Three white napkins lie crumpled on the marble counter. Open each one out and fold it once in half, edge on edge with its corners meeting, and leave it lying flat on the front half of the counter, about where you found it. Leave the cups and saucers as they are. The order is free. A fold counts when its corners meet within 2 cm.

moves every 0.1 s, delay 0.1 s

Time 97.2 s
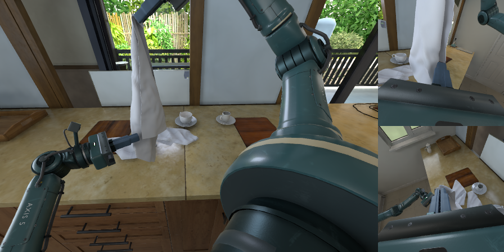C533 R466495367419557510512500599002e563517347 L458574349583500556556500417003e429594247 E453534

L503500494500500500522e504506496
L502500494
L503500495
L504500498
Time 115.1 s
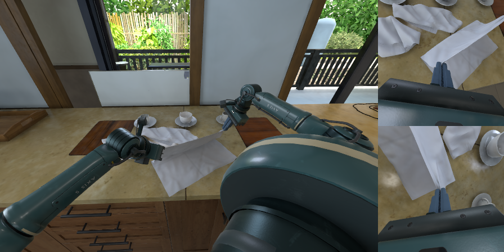C533 R542603402470593521465469588002e594562326 L470603358519577561595501469002e422568259 E453534

R514526477498503498500e510514477 L514526477491505503500
R514526477499503498500e506521476 L514525478492505503500
R512523479499503498500e504521478 L513523479493504503500
R509519483498503498500 L510519483494503502500
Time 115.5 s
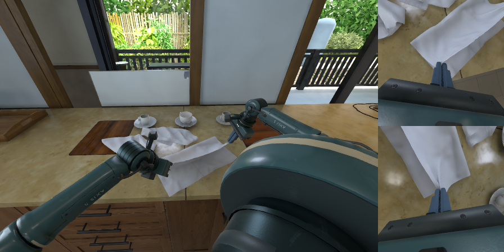C533 R548615392474594521469471591002e598570316 L476615348519585549593501463002e423572258 E453534

R507514487 L507514488495502501500
R505509492499501499500 L505508492497502501500
R503504497 L502504496
hold
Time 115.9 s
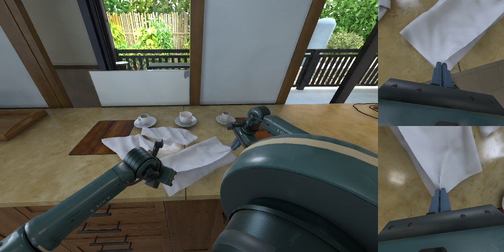C533 R551620387477595520471474592002e600573310 L479620343519588543592500460002e424574258 E453534

hold
L500500500
hold
R500500499
R501502498 L501502498
R502505497 L502505496
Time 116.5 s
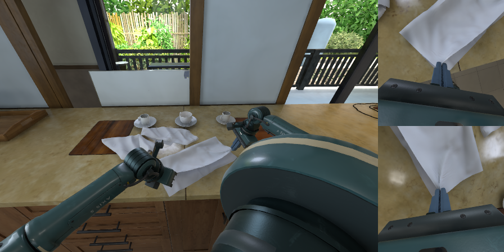C533 R551620387477595520471474592002e600574310 L479620343519588543592500460002e424574258 E453534

R504509494 L503509493
R505512492 L504511490
R505513491 L505513490
R505512492 L504513491
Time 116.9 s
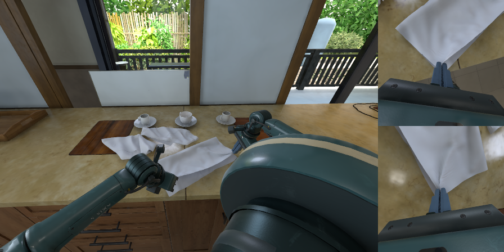C533 R552624385477595520471474592002e600575307 L480623340519588543592500460002e423576257 E453534

R504511494 L503511493
R502509496 L502509496
R502507498 L502506498
R501504499 L501504499
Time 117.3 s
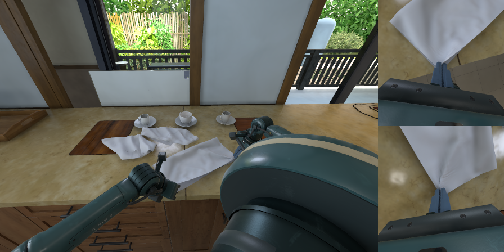C533 R554628382477595520471474592002e601576304 L482628337519588543592500460002e423579255 E453534

R501502499
hold
R500500500
hold
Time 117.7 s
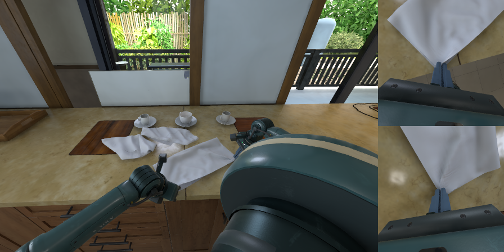C533 R554630382477595520471474592002e601577303 L482629337519588543592500460002e423579255 E453534

R500500500501500500510 L500500500499500500510
R500500500501500500508 L500500500500500500508
R500500500500500500500 L500500500500500500500
hold
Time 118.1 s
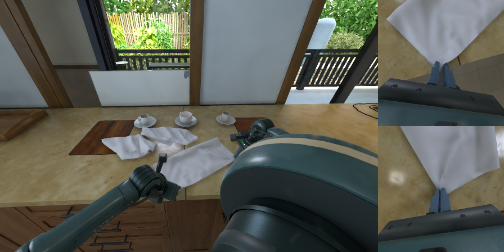C533 R554630382477595521471473592002e601577303 L482629337519588543592500460009e423579255 E453534

hold
hold
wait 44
R500500500500500500508 L500500500500500500509
hold
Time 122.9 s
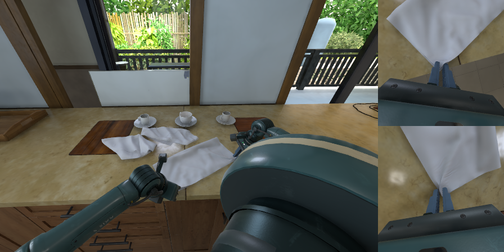C533 R554630382477595520471473592010e601577303 L482629337519588543592500460009e423579255 E453534

hold
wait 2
R502498500 L499498498
R504495500500500500511e498505498 L498495496
R505489500e498504498 L496489492
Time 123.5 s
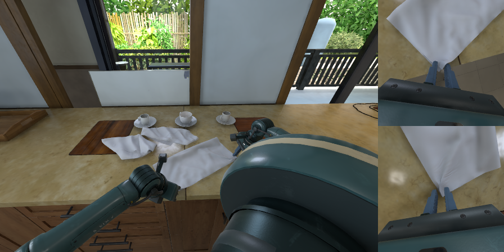C533 R555629382477595520471473592018e601577303 L482629336519588543592500460018e423579255 E453534

R506483501500500500522 L495482488
R505475500e500499501 L492475484
R504470500e497506502 L491470481
R502469500e497504504 L491469481
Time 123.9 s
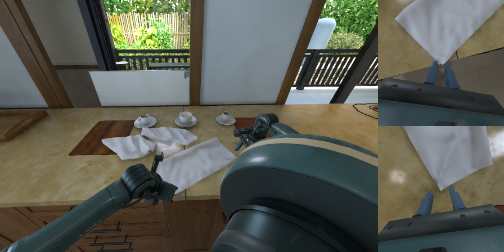C533 R557622382477595520471473592040e601578302 L479622331519588543592500460018e417577253 E453534

R500472500 L492472483
R499479500 L494479487
R500487500 L496487491
R500494500
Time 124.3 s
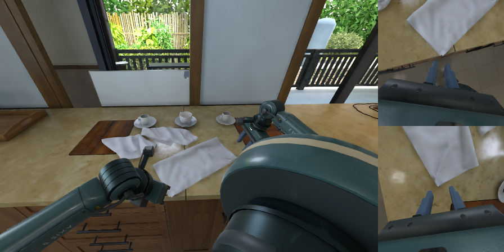C533 R557609382477595520471473592040e600578305 L476609323519588543592500460018e410572249 E453534

hold
L500500500
hold
R499500500500500500507 L500500500501500500500
R498501501500503500500 L498499500502500500500
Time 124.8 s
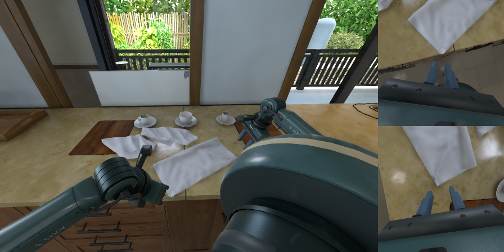C533 R557608382477595520471473592040e600577305 L476608323519588543592500460018e410572249 E453534

R495502501499506501513 L497497500503500499503
R491504501498511502500 L495494499505500497500
R489505501498515503506 L493493498508500496500
R487506501498517504500 L491491498509500496500
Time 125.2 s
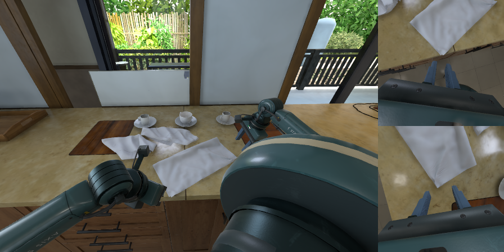C533 R555609382477595521480474595053e600578305 L474607322521586547592500460021e408572247 E453534

R486506501497518504507 L491490497509500496500
R487507501497518504500 L491491498510500496500
R486506501497518504506 L490491498510500496503
R486506501497518504500 L490491497509500496500
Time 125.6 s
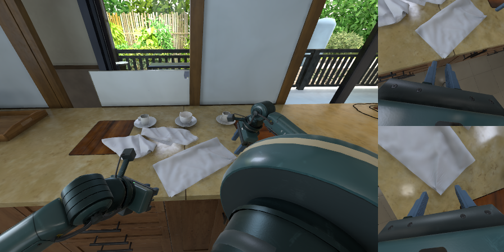C533 R549612382477595523507478597066e598580307 L471603321526577559592500460021e402575239 E453534

R486506502497518504507 L491491497509500495504
R487507502497519503500 L490490498510500495500
R486506501497519503506 L490490497510500496500
R486506501497518504500 L491490497510500496500
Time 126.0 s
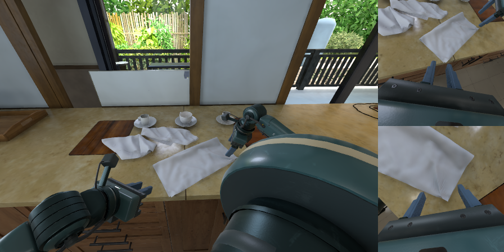C533 R542615383479595525539485591084e595582310 L466598320531564570592500460026e397580227 E453534

R486506501497518504507 L491490497509500496503
R487507501497518504500 L490490498509500496500
R487507501498518504506 L490490497510500496500
R486506501498519504500 L490490497510500495500
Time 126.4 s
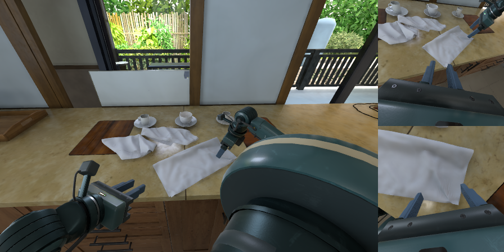C533 R537618383480595526560491579093e593584311 L462594319534553578592500460029e395582220 E453534

R486506501497518504500 L490490497510500495500
R488507501497516503500 L488490497510500496500
R490509501498513503500 L485489497510500496500
R494510501499509502500 L480489497511499495500
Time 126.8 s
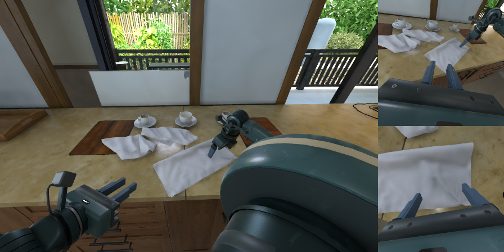C533 R531621384482595527581498559099e589587314 L456589317537536585592500460029e393585208 E453534

R497512500499505501500 L475488498512498495500
R499513500 L472487498512498495500
R500514499 L471487498512498495500
R500513500 L472488498512498495500
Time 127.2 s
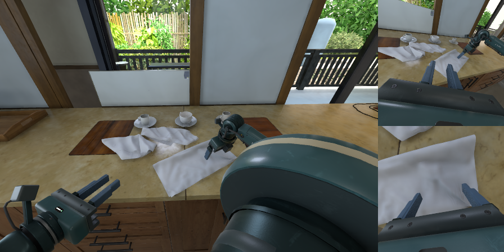C533 R529626384483595527585500553099e589588314 L447584316537520591592500462029e392585200 E453534

R500512500 L474489497511498495500
R500509500 L480492498508499496500
R500506500 L487495499505499498500
R500503500 L494497500503499499500
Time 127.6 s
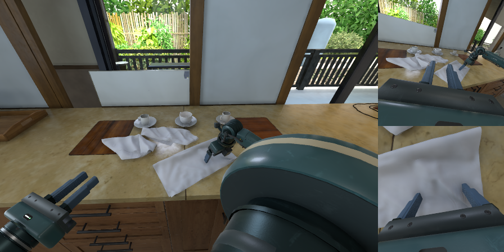C533 R529631384483595528585500553099e588590313 L436579315536503593593500464029e391583193 E453534

L498499500
hold
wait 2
R501502499
R502502498500501500500
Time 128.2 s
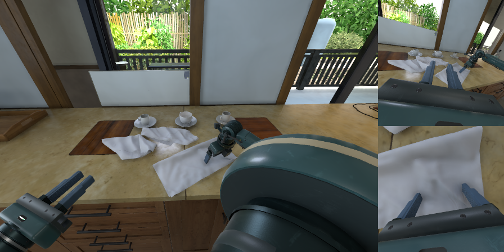C533 R529631384483594528585500553099e588590313 L434579315535500594594500465029e391583192 E453534

R504502495499503500500 L500500500
R507503491499505500500
R511503487500508500500
R515503484499510500500e503509478
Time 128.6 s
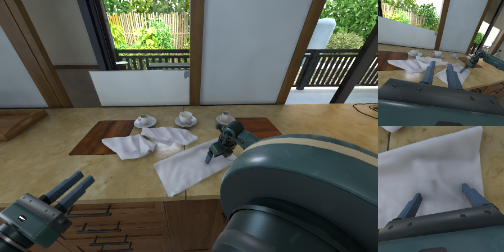C533 R531631382484594529587500550099e589590310 L434579315535500594594500465029e391583192 E453534

R517503482499511500500
R517503481499512500500
R518503480499512500500
R519503480499512500500
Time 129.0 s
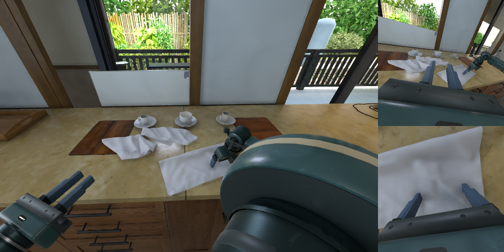C533 R539631374489594531594500533099e591594298 L434579315535500594594500465029e391583192 E453534

R521503480499512500500
R521503481499512500500
R519503483499511500500
R517503485499509500500
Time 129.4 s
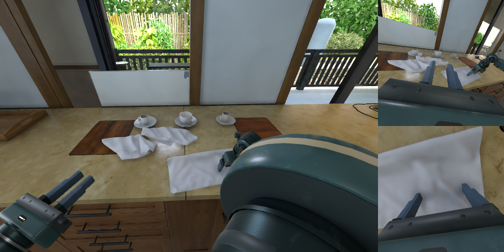C533 R547631366495594533599500517099e593595287 L434579315535500594594500465029e391583192 E453534

R513503489499506500500
R509503492499504500500
hold
hold
